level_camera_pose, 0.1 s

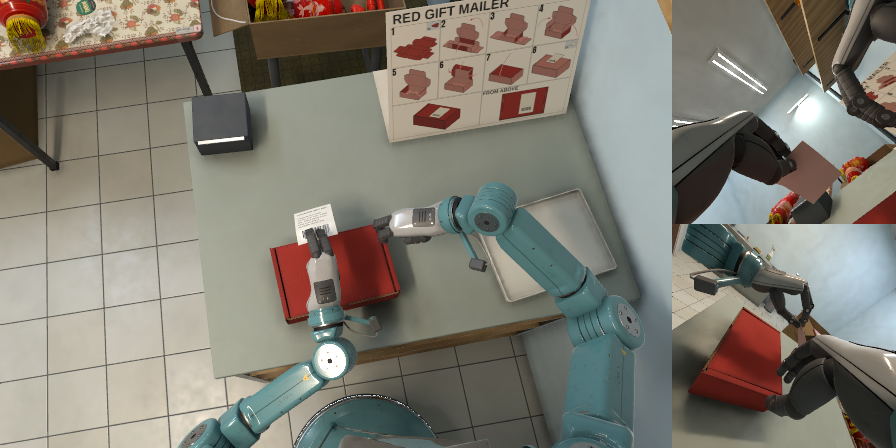R 119 1025 298, -17 99 2, -98 -17 11, 31, tips 15 24 124, 21 70 125, 4 70 125. L -33 980 288, -19 47 86, 10 88 -46, 0, tips 16 -42 123, 20 -51 124, 3 -50 123. Base. Camera 1952, 0 95 30, 100 0 0
R530756324483599502402483511031t500500500i500500500m500500500 L492745322481547586510588454000t500500500i500500500m500500500 B500500500

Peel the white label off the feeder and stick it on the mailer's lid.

Ri500499500m500501500 L502746313479543588510590458000t503479490i500516492m501507496
